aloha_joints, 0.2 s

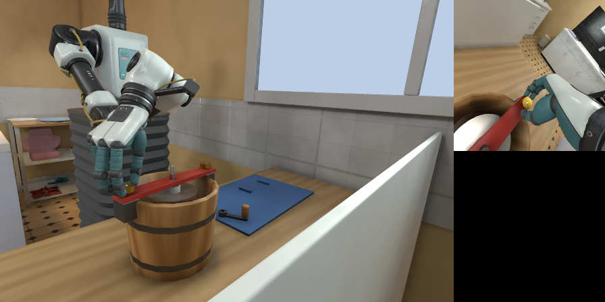R joints 42 -2 73 -35 -97 57, 586 -307 200, 0 1 -100, 41 -91 -1, 30, tips 14 24 125, 24 69 126, 6 69 125, -10 42 57, -22 41 51. Torso joints 421. Base. Camera 986 -513 366, -62 75 -23, 76 65 4
[0.736, -0.036, 1.272, -0.614, -1.691, 0.998, 0.31, 0.014, 0.024, 0.125, 0.024, 0.069, 0.126, 0.006, 0.069, 0.125, -0.010, 0.042, 0.057, -0.022, 0.041, 0.051, 0.421, 0.000, 0.000, 0.000]

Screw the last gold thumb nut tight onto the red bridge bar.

[0.640, 0.046, 1.493, -0.314, -1.587, 0.524, 0.33, 0.015, 0.023, 0.125, 0.024, 0.070, 0.126, 0.006, 0.070, 0.125, -0.010, 0.040, 0.062, -0.022, 0.040, 0.055, 0.421, 0.000, 0.000, 0.000]
